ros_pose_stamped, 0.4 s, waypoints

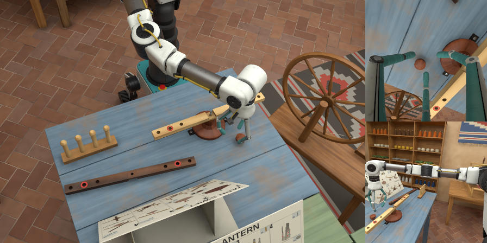R 724 -81 78, 0 0 -100, -100 7 0, 59, tips 0 -36 199, 31 18 199, -31 18 199. Base. Camera 1230 -628 1187, -47 30 -83, 47 88 5
pose: {position: {x: 0.7242, y: -0.0811, z: 0.0779}, orientation: {x: 0.681, y: -0.732, z: 0.003, w: 0.000}}
gripper: {position: 0.0589}
thumb: {thumb_x: 0.0000, thumb_y: -0.0361, thumb_z: 0.1994}
index: {index_x: 0.0308, index_y: 0.0180, index_z: 0.1994}
middle: {middle_x: -0.0310, middle_y: 0.0177, middle_z: 0.1994}
base: {forward: 0.0000, left: 0.0000, turn_left: 0.000}

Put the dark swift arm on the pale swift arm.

pose: {position: {x: 0.7032, y: -0.2376, z: 0.0937}, orientation: {x: 0.658, y: -0.753, z: 0.002, w: 0.001}}
index: {index_x: 0.0310, index_y: 0.0182, index_z: 0.1994}
middle: {middle_x: -0.0305, middle_y: 0.0176, middle_z: 0.1994}
base: {forward: 0.0000, left: 0.0002, turn_left: 0.000}
